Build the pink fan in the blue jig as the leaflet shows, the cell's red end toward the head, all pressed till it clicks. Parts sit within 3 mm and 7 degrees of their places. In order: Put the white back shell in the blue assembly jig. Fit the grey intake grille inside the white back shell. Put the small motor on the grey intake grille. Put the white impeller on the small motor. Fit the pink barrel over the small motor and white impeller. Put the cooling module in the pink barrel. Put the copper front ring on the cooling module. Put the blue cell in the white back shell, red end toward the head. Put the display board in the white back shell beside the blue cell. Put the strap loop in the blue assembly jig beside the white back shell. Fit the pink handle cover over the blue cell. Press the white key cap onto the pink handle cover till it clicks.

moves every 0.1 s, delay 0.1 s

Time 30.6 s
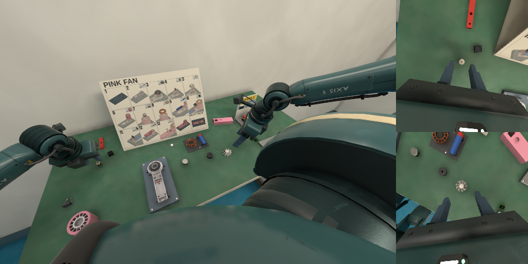C545 R539603340472595514545500589058e610515298 L400618326486593534592499539034e385568236

L497516506
L498509503
R500500500 L499503501
hold
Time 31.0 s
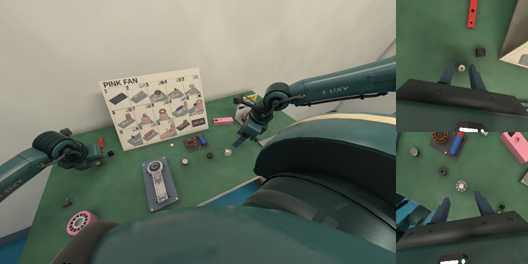C545 R539603340473595514545500589058e610515298 L399624328486593535592499539034e386570237

hold
L500500500500500500466
hold
hold
hold
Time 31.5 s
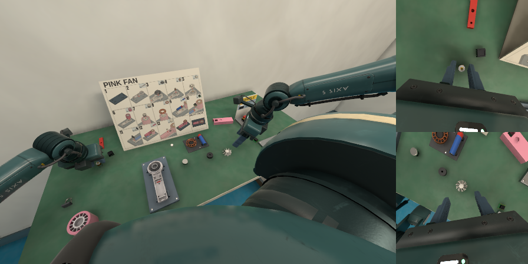C545 R539603340473595513545500589058e610515298 L399624328486593535592499539019e386570237

hold
hold
hold
hold
L501485500
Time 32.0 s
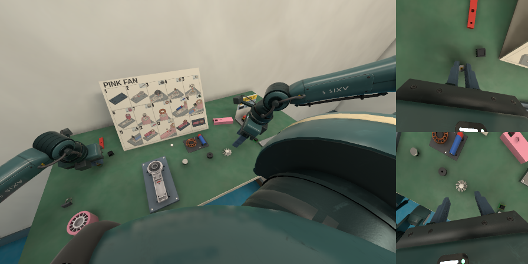C545 R539603340473595513545500589058e610515298 L399624328486593535592499539015e386570237

L505471500500501500500
L517464499500504500500
L531469497499508500500
L543479497499511500500
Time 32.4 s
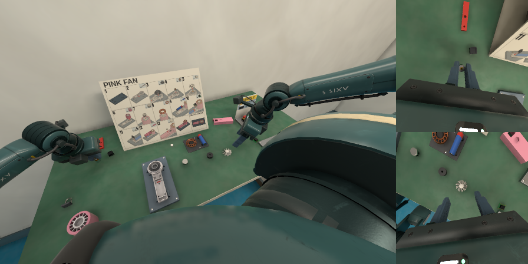C545 R539603340473595513545500589058e610515298 L406611327488593535594499534015e385565238

L550489496499512501500
L552497496499512501500
L552499496499513500500
L552501496499513500500
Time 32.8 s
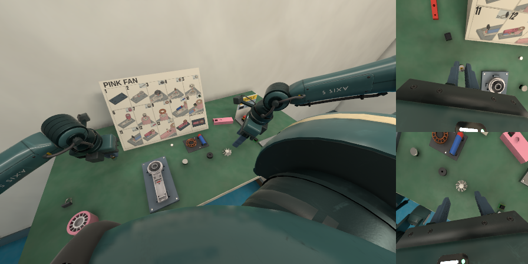C545 R539603340473595513545500589058e610515298 L425608326492593536598501519015e387565242

L552501496500513500500
L552501496500513499500
L550501496500513499500
L542505496500511499500
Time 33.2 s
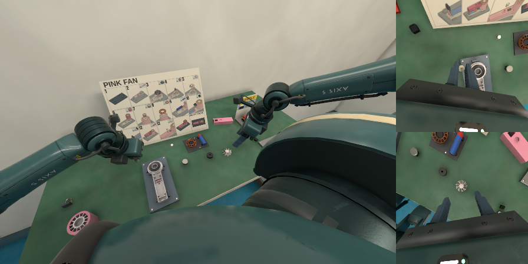C545 R539603340473595513545500589058e610515298 L449609324500593536600500498015e395567251

L534509497501509500500
L521512498501505500500
L510513499500502500500
L502509500
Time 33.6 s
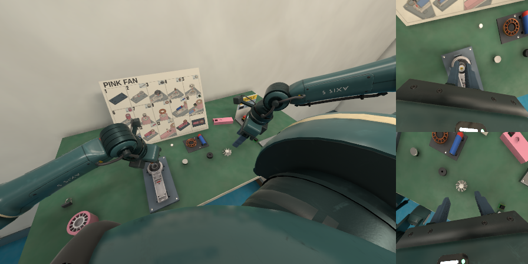C545 R539603340473595513545500589058e610515298 L459613322504593537599500489015e399570254

hold
hold
L500500500
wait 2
L500501500
L500502500
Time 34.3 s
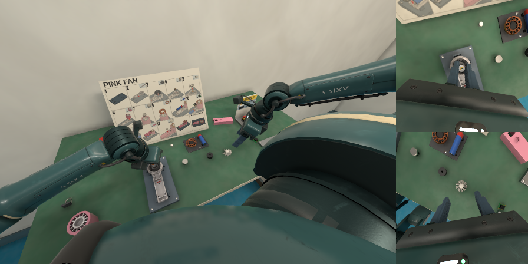C545 R539603340473595513545500589058e610515298 L459614323504593537599500489015e399570254

L500503500
L500504500
L500505500
L500506500
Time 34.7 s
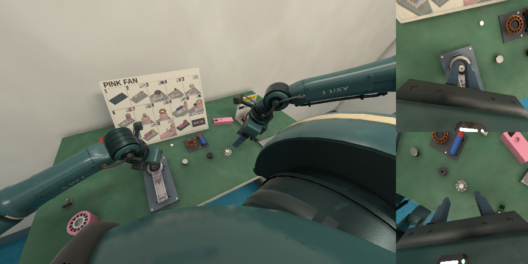C545 R539603340473595513545500589058e610515298 L459616323504593537599500489015e400571254

L500506500
L499506500
L499506500
L500505500
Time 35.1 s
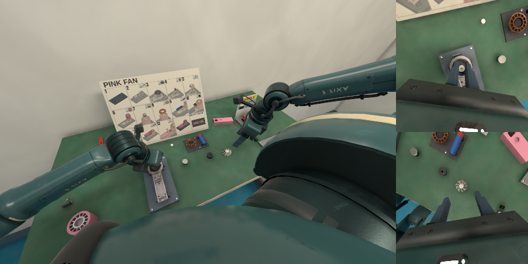C545 R539603340473595513545500589058e610515298 L459618323504593536599500489015e400572254

L500505500
L500506500
L500508500
L500510500
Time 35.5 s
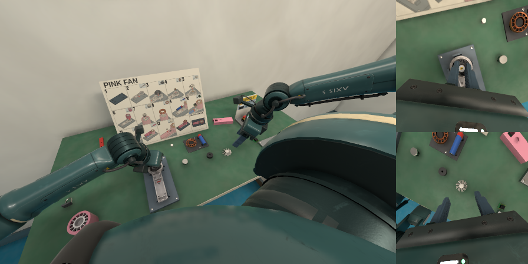C545 R539603340473595514545500589058e610515298 L459619323504593537599501489015e400573253

L500512499
L500500501500500500500
L500499500499500500500
hold
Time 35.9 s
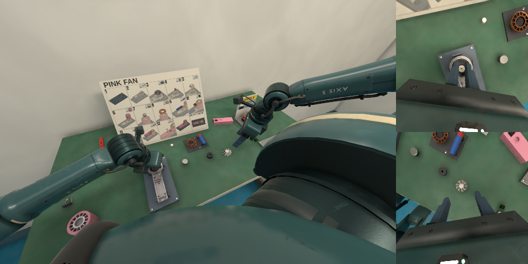C545 R539603339473595513545500589058e610515298 L459619323504593537599501489015e400573253

hold
hold
hold
R497512502 L500499500500500500540
R493524503 L500498500500500500540
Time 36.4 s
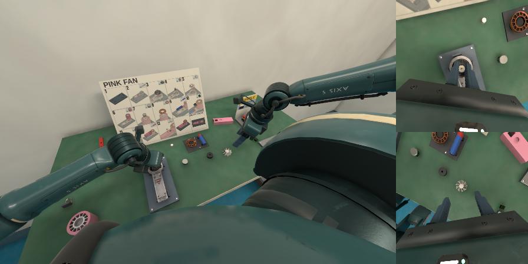C545 R539604340473595514545500589058e610516299 L459619323504593537599500489015e400573253

R492529503 L500499500500500500540
R492525504501500501500 L499497499500500500540
R494520503 L495489494499501500540
R496515501 L489480487499501500536
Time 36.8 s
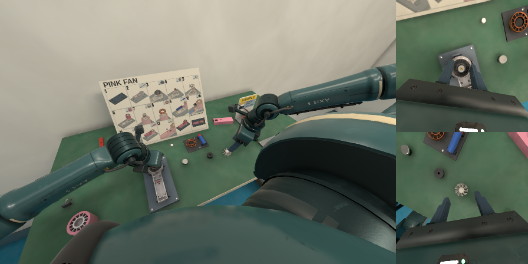C545 R536615341472595514545500589058e609525306 L459618322504593537599500489047e399572253

R498508501 L480479476499502501500
L473484466499503502500
L469488461498502503500
L467491460497502505500
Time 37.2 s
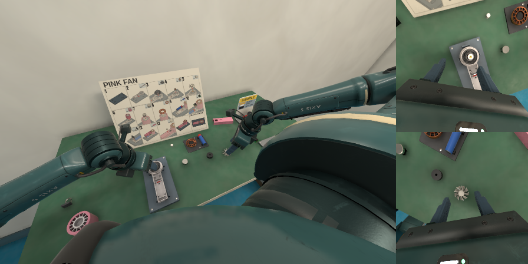C545 R535618342472595514545500589058e609527307 L451611313503593536599502486078e391569246

L466493459496502506500
L466493459496501506500
L467493460497502504500
L468492460498504501500
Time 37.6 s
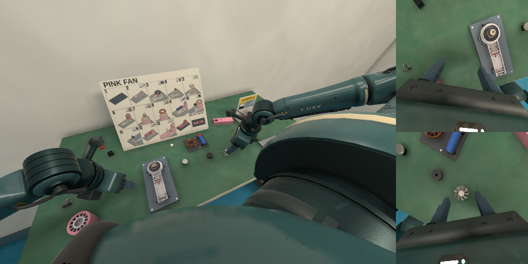C545 R535618342472595514545500589058e609527307 L435607294497595532598509483078e379563226

L468493460499505497500
L470493461500505495500
L472493464501505494500
L475493467501505495500
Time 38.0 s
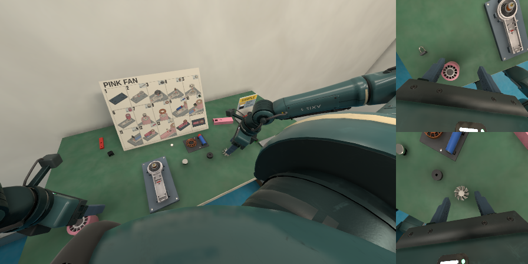C545 R535618342472595514545500589058e609527307 L422604278503595531597505476078e374557199

L480494473500504496500
L485496480500503498500
R500500500 L491498489
hold
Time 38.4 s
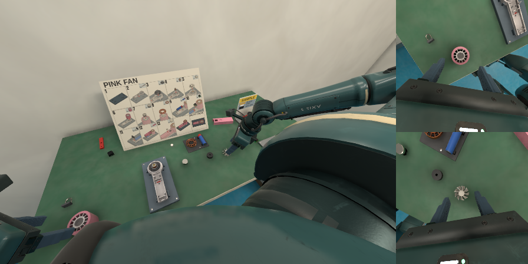C545 R535618342472595514545500589058e609527307 L414601268509594532596500471078e375552183

hold
hold
R498510500
R495519500
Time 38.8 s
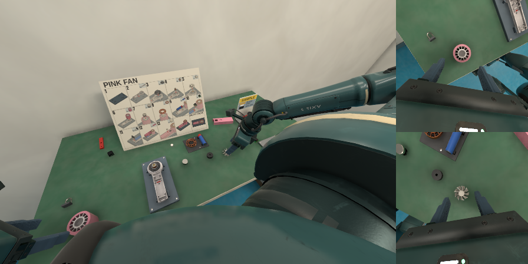C545 R535618342472595514545500589058e609528308 L414601267509594532596500471078e375552183

R494522501
R495518502
R497510501
R499503500
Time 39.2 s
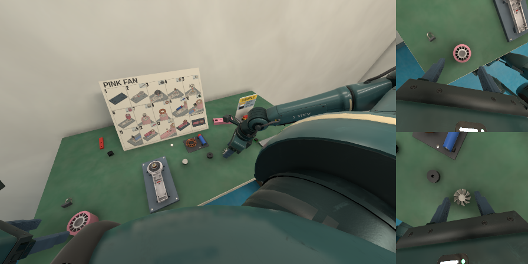C545 R533626342472595514545500589058e608535311 L414601267509594532596500471078e375552183

hold
hold
R500500500500500500460
R500500500500500500460
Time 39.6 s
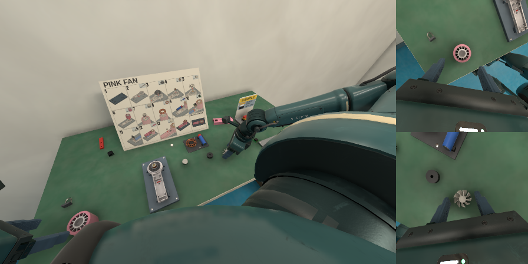C545 R533626342472595514545500589053e608535311 L414601267509594532596500471078e375552183

R500500500500500500460
R500500500500500500460
R500500500500500500490
R500500500500500500490
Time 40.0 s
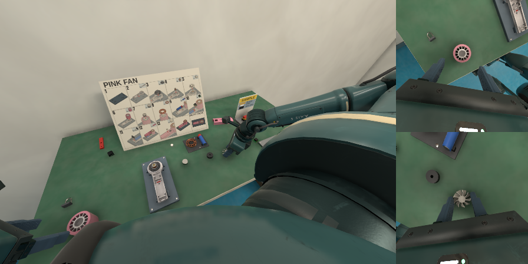C545 R533626342472595514545500589039e608535311 L414601267509594532596500471078e375552183

R500500500500500500490
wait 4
R499484500
R495469499500501500500
R481464495501502498500
R467469491501503496500
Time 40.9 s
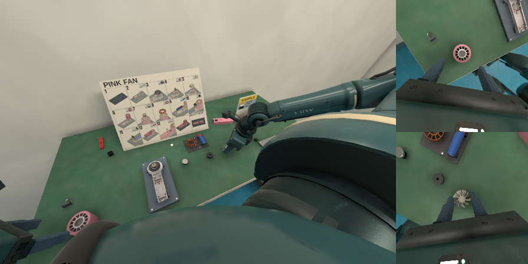C545 R529616341473595515546499589039e608532310 L414601267509594532596500471078e375552183

R456480489503505494500
R451491488505506493500
R449497487505506495500
R448498485503506497500e439566531
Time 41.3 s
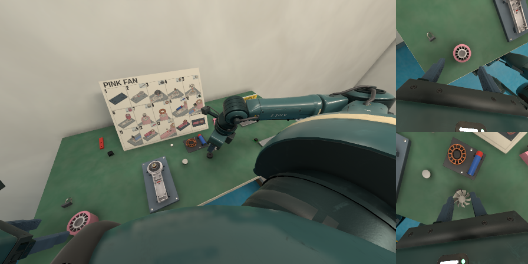C545 R510610336482596522552490585039e595561323 L414601267509594532596500471078e375552183

R447498484500504501500e438549523
R446498483498502504500
R446500483497501505500
R446499483496501506500
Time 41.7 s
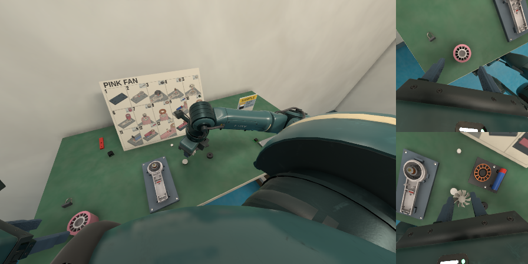C545 R488610330480596521556493583039e570578331 L414601267509594532596500471078e375552183

R446499483496502506500
R449499484497502504500
R455500487499502502500e453507502
R463502489500502501500e462497504
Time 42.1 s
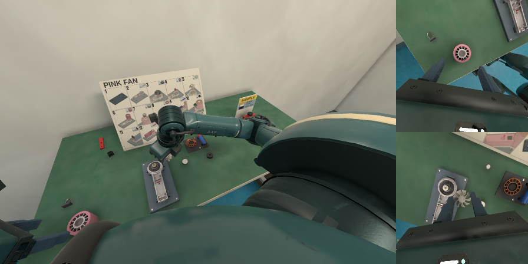C545 R466610324475595518558500581039e547584333 L414601267509594532596500471078e375552183

R475505492e476495503
R484506495500501501500 L500500500
R493505498
hold
